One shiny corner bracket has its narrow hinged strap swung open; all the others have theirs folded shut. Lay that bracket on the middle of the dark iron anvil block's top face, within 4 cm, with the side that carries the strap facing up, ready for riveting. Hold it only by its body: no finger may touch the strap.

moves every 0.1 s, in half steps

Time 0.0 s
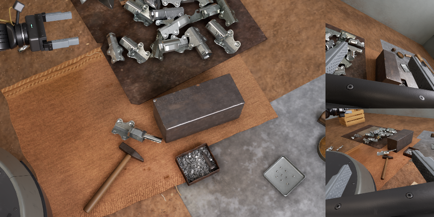C566 R416811274537519591593485465110e341764217 L436813446596513525528469409110e340750400

L500500500500500500460
L511506487502506505460
L527514465508518513460
L539520450512526519460
L541522444514528522469
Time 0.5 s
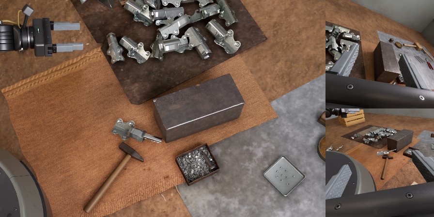C566 R416811274537519591593485465110e341764217 L441816439597521514519477405066e341748404

L541522442512528521500
L542520440512528521500
L541520442514530522500
L541520442514530522500
L541520444514530522500
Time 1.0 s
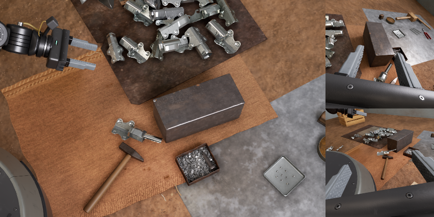C566 R416811274537519591593485465110e341764217 L452821424592539494498489401057e347745415

L541522444512528521500
L541524444512528521500e546498531
L539526444513528524500e552500528
L537530447513528524500
L537532449514530522500
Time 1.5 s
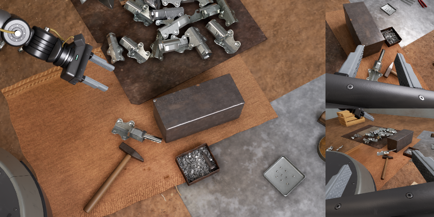C566 R416811274537519591593485465110e341763217 L462828411580557478475498403057e359745423

L533536452512528521500
L528536457510526520500
L519528471507518515500
L509514486
hold
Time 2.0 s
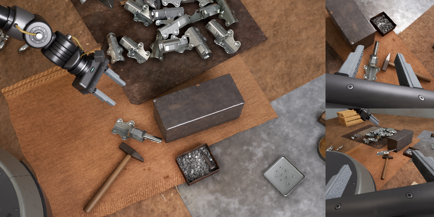C566 R416811274537519591593485465110e341763217 L467834403568567471460500408057e372745426

hold
hold
R500498500 L500502500
Re494508500 L500508500e498510499
Re489516500 L500516500e498518499
Re485526501 L500524500e498526499
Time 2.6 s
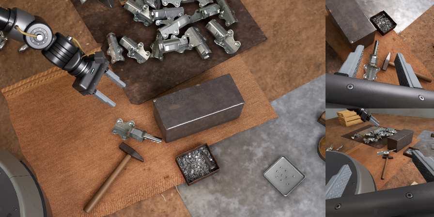C566 R416811274537519591593485465110e340765217 L467837403568567471460500408057e372747426

Re482530502 L500528500e499530502
Re480536502 L500534500e499536502
Re480540502 L500538500e499540502
Re482542502 L500542500e500542500
Re485542501 L500542500e500542500
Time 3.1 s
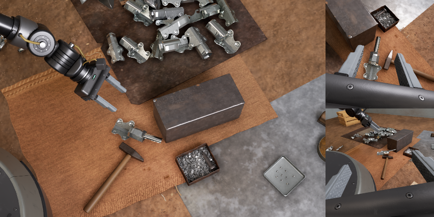C566 R416811274537519591593485465110e335774218 L467846403568567471460500408057e372756426

Re485540501 L500542500e500542500
Re487538500 L500538500e498540499
Re492532499 L500532500e498534499
R500500500e494526500 L500526500e500526500
R500502500e496518501 L500520500e500518500
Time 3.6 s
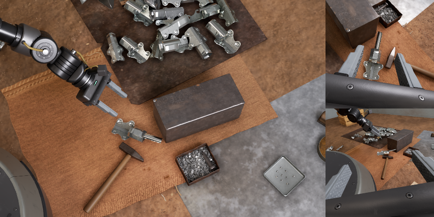C566 R416811274537519591593485465110e332783218 L467855403568567471460500408057e372765426

Re498512499 L500512500e500512500
hold
hold
hold
R524500491e524498487 L497504497500502500500
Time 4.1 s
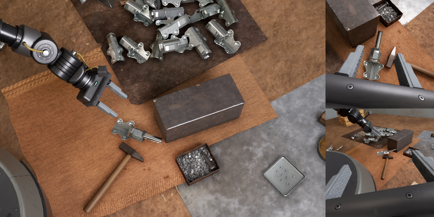C566 R416811274537519591593485465110e332784217 L467855403568567471460500408057e372767426

R548500485 L495506496
R564500480 L495508496
R558500484 L497508497
R537498490 L499506497
R515500494
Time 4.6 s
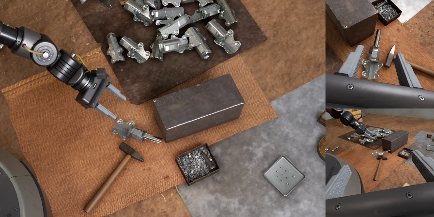C566 R428811270537519591593485465110e344784214 L466857402568567470460500408057e372767425

L500500500
R500500500
hold
R500504500 L500504500
R500516500e500516500 L500516500e498516499
R500532500e500534500 L500532500e498534499
R500546500e499546502 L500546500e498546499
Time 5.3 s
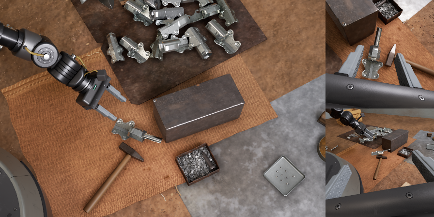C566 R429814270537519591593485465110e345787214 L466861402568567470460500409057e372771424

R500556500e502546501 L500554500e504550495
R500556500e502544501 L500554500e504550495
R500548500e500544500 L500548500e501546498
R500542500e500544500 L500544500e499544502
R500542500e500546500 L500542500e499544502
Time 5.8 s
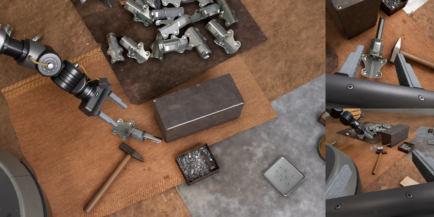C566 R429827270537519591593485465110e345798214 L466873402568567470460500409057e373783424

R500544500e500546500 L500544500e499546502
R500542500e500546500 L500542500e497544501
R500534500e498546499 L500534500e494540506
R500518500e496530499 L500518500e494524506
Re498510499
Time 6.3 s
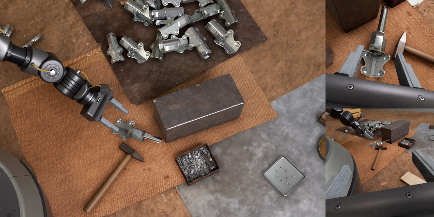C566 R429836270537519591593485465110e344809214 L466882402568567470460500408057e372793425

hold
hold
hold
R500500500
L507508498
L522526491
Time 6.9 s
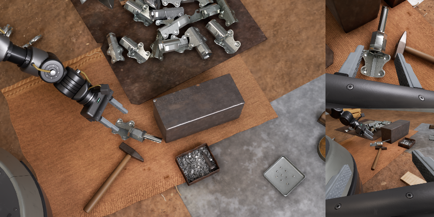C566 R429836270537519591593485465110e344809214 L466883402568567470460500409057e373793424

L538542483501500498500
L543552479
L543552481e567526466
L535548485e565518472
L529540489e558514474
